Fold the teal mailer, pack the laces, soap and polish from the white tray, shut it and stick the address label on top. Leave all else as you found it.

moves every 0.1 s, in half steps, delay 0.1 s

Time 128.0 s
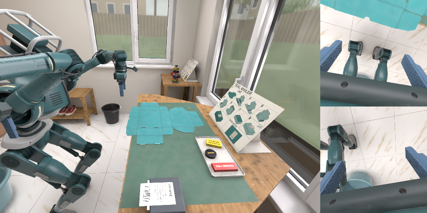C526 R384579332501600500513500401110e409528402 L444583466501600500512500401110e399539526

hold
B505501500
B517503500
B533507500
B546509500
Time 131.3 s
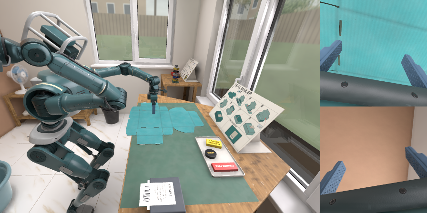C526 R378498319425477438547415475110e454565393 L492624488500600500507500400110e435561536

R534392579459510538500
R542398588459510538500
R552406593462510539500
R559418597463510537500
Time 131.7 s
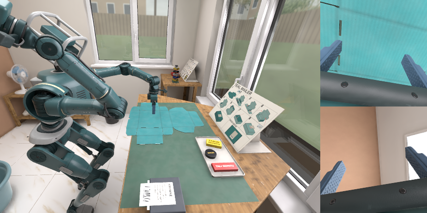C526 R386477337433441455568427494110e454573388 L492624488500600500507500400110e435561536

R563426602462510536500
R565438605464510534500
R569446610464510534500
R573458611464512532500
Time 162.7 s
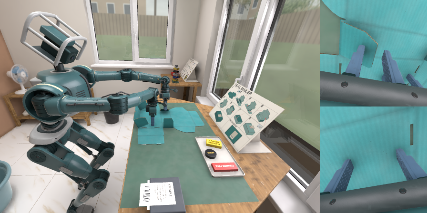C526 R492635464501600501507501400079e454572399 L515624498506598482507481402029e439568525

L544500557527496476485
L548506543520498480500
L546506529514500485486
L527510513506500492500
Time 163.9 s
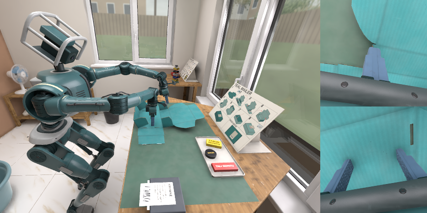C526 R491635464501600501508501400080e454572399 L517618509528596503508500400000e433557541

L431502494499500498500e465472557
L432518495500500500500
L436528497500500500500
L445538498
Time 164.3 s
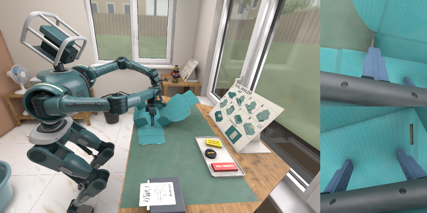C526 R491635464501600501508501400080e454572399 L506613508534594503508500400000e427552549

R500524497498500501480 L456546501500500503500
R499488498499500498500 L470546502
R494448500498500491460 L481546503
R493412498500500482500
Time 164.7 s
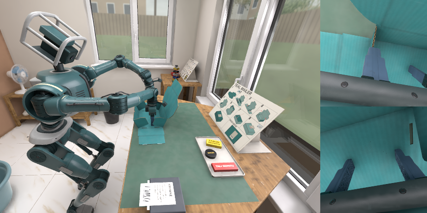C526 R491633464503600500508500400066e454569398 L495616507535594502508499400000e422551556

R486408493502498475500
R476418481504500465500 L507534508501500502500
R467430468503500458500
R457458450503500455500
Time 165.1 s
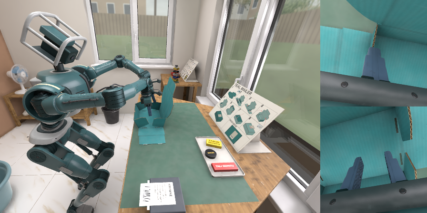C526 R486614461525597502508500400040e452556386 L495618507535594502508500400000e422552556

R452488436503500455500 L501516502
R451514431503500458500
R457524442502500466500
R474518467501498480500
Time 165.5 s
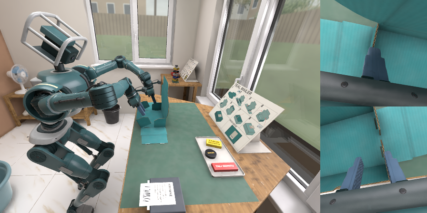C526 R478612450552586504508500400040e448553374 L495619508535594503508500400000e422552556

hold
hold
hold
R500502500
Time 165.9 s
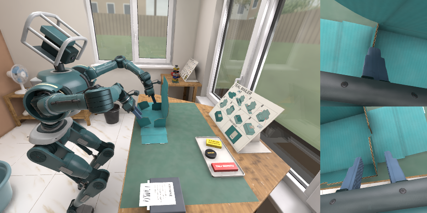C526 R474614446559581505508500400040e447554370 L495619508535594503508500400000e422552556

R506506500
R531524505
R556546509
R565560510500498500500
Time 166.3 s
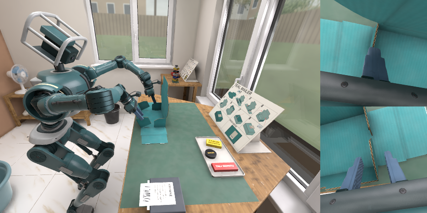C526 R480618447559581505508500400040e448557371 L495619508535594503508500400000e422552556

R558562508
R542552506
R532540504500500500490
R537528502
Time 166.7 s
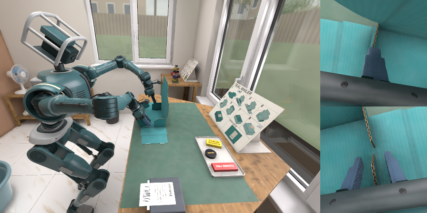C526 R490629448559581505509500400038e450563373 L495619508535594503508500400000e422552556

R546520505500500500479
R549518505
R546520505
R531518502
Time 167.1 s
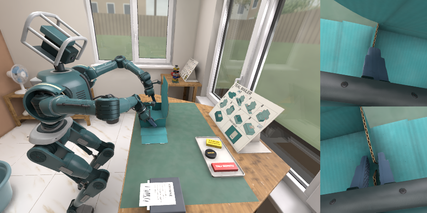C526 R498632449559581505509500400017e451565375 L495619508535594503508500400000e422552556

hold
hold
R503506500
L504510502500500503500
L506506500501500507500
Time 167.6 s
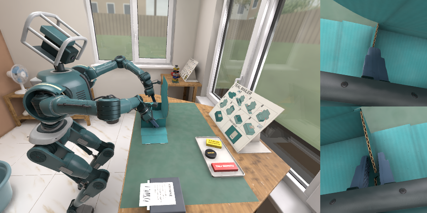C526 R501633449559581505509500400017e451566376 L495619508535594503508500400000e422552556

R503506500500500500483 L507502502499500511500
hold
hold
L502506499
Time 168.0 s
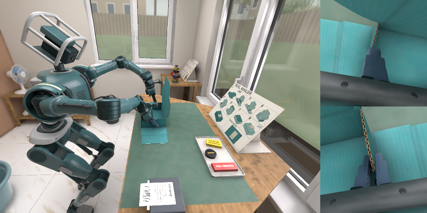C526 R501633449558581505509500400003e451566376 L496618508531595502508500400000e423552555

hold
hold
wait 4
L501492502
R501506502499498498500 L501478507498500501510
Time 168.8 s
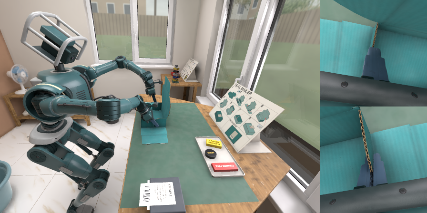C526 R501633449558581505509500400002e451566376 L495618508530595502508500400000e423552554

L501456531489498499508
L497446561479498494500
L492458584469496492500
L488482596464498492500e421528583
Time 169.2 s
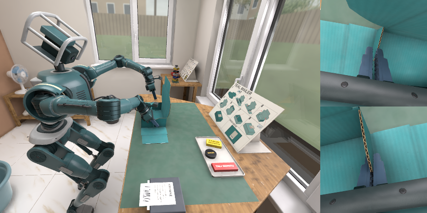C526 R501633449558581506510500400002e451566376 L495609516533594493509490401006e414552565

L483508600462498496500
R500506500500500500500 L481524599462500499500
R500506500504500499500 L476534600462500499500
R500506500510500499500 L476536598462500499500
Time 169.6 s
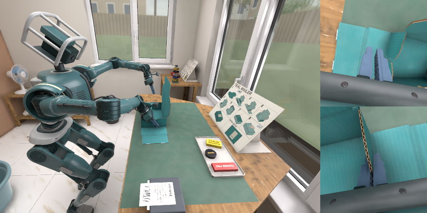C526 R501633449558581506510501400002e451566376 L491611537536588468509463408006e398563579

R499506498513500499500 L482542571470502499500
R499506498513500499500 L490554543482502500500
R500506500513500499500 L494560524487502501500e492542507
R500506500514500501500e495508486 L495566510e496556501
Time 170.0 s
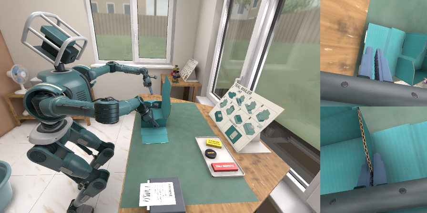C526 R501632449558581512510507401002e450567373 L487619550536580452508446416006e393569582

R500506500513500499500 L499562493e499554498
L503542470
L506508458500498500503
L505470466
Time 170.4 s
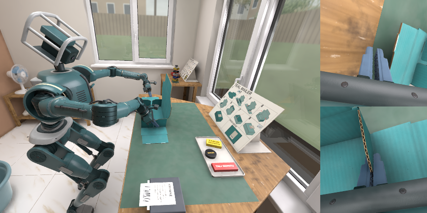C526 R501632448557580517510514402002e449568369 L487631549535579450508444418006e393579582

L503450479499500498511
L501450483505498496500
R498508501497500500500 L501464480510496494515
R498508501493502498500 L505476472512494492500
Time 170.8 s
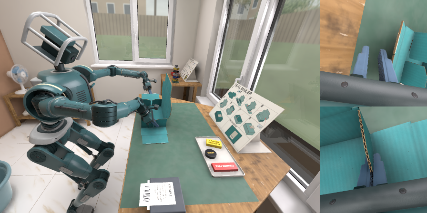C526 R501632448557580518510515402002e449568369 L487622543538579452508445417022e393576582

R498508501490502498500 L506484458511494491519
R498508501487502498500 L508488442509492486500
R498508501485500498500 L510486430507492483520
R498508501483500499500 L511488421505492482500
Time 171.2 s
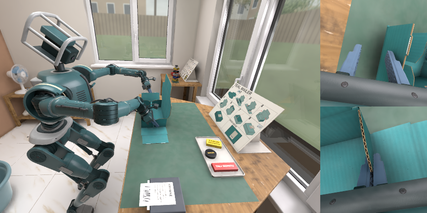C526 R501632449558581513510509401003e450567373 L489618534547579461509451413050e393574582

R498508501483502499500 L509494423505492485516
L509504431505492488500
L510508435505494488495
L509506431509496489500e543494476
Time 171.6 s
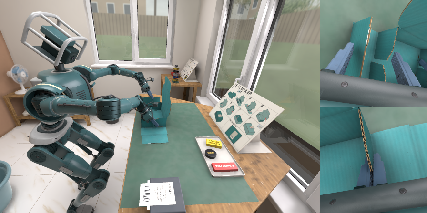C526 R501632449559581506510501400002e451566376 L491617519558575467509454411070e399574579

L511502427515496492493e553490470
L510502430517498498500e559488461
L508508442523500502497e561488454
L508514467534500502500
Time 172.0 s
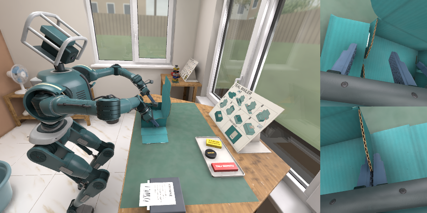C526 R501632449559581506510501400002e451566376 L493618504561576476509464407057e411571572

L505516488540500503500
L504510499525500502500
hold
hold
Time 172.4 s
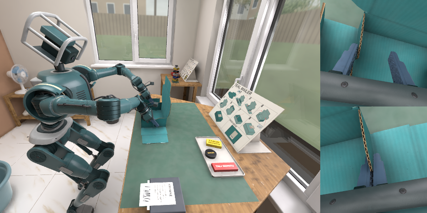C526 R501632449559581506510501400002e451566376 L494620501560580493509484402057e417569566

hold
hold
hold
L498500501
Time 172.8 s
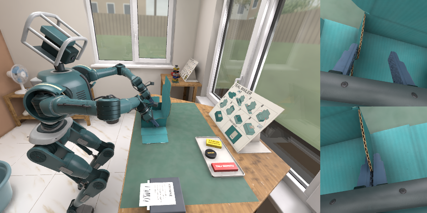C526 R501632449559581506510501400002e451566376 L494620501560580493509484402057e417569566

L497498500
hold
L502500499501500502500
hold
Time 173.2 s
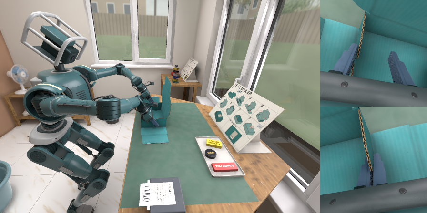C526 R501632449559581506510501400002e451566376 L493620501560580493509484402057e417569566

hold
R499508498497498500500 L499460508497500500460
L497424521494500502460
L491432553484504509460
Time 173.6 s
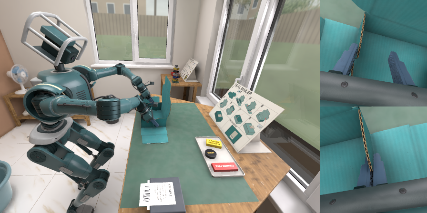C526 R501632449559581506510500401002e451566376 L493614503560580492509483402053e415566568

R500508500 L485470583476506515466
L482488601472506517500
L481494599472506517478
L482506598472506517500
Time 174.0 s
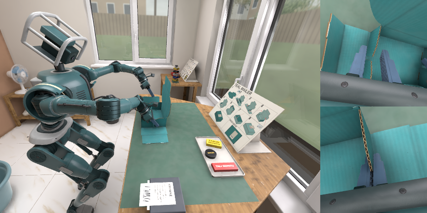C526 R501632449559581506510500401002e451566376 L490607520551583476508468406017e400568578

R499508498500500500500 L484520591472508517500
R499508498503500500500 L486542581470508518500
R499508498508500501500 L492558563472506517500e484522509
R499508498511500501500 L503576519482504510500
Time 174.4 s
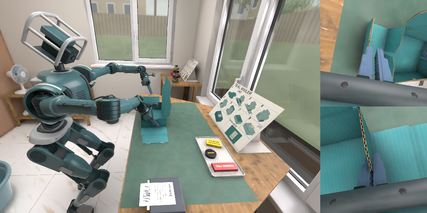C526 R501632449559581507510502401002e451566375 L486613538539581456508450414007e392573582

R499508498513500502500 L515582471
R499508498511500501500 L515566444
R499508498511500501500 L511540443
L506516455
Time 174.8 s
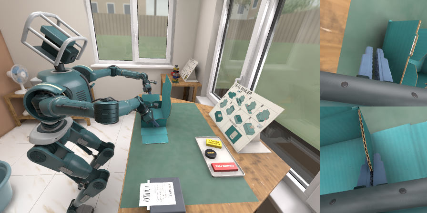C526 R501632449558580514510510401002e450567371 L488627533536580452509445417007e397578580

L504504468500500500503
R498510504500498500500 L502488475500498497500
R498510507500498500500 L503478476501496492507
R497510508498498501500 L503476476499496490500
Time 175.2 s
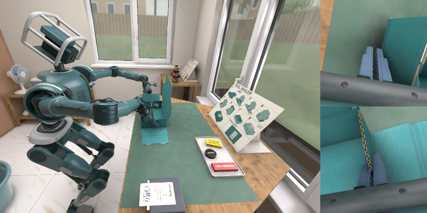C526 R501632448558580512510508401002e450567372 L489627528538580453510446416005e398577580

R497508508497498500500 L505484475498496489511
R497508508497498500500 L505488472498494486500
R498510507498498501500 L506492473500494484500
R497508505501498502500 L504496480499496487500
